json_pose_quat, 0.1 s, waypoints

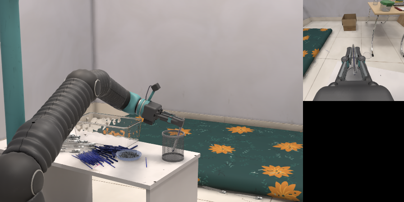R 158 775 142, 96 9 -28, 9 -100 1, 8. Camera 739 -794 604, -39 89 -23, 91 40 1
{"arm": {"position": [0.158, 0.775, 0.142], "rotation": [0.026, -0.798, -0.039, -0.601], "gripper": 0.008}}

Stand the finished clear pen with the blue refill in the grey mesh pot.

{"arm": {"position": [0.158, 0.775, 0.121], "rotation": [0.027, -0.801, -0.039, -0.597], "gripper": 0.000}}
